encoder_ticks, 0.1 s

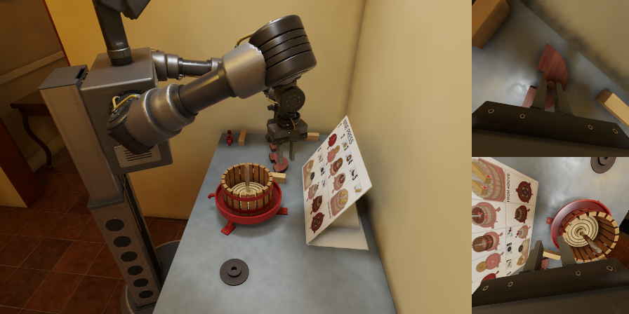R joints 122 27 -126 116 -60 17 -97, 480 -220 258, 0 0 -100, -100 -2 0, 30. L joints 84 -1 -133 40 -72 13 48, 638 245 43, -1 36 -93, 100 3 0, 15. Torso joints 748. Base. Camera 164 -901 783, 18 80 -57, 96 -26 -7
3435,2359,618,3368,1360,2242,943,30,3001,2034,538,2505,1228,2199,2592,15,748,0,0,2048

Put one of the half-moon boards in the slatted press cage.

3435,2359,619,3368,1360,2242,944,30,3015,2044,549,2534,1222,2188,2598,0,748,0,0,2048
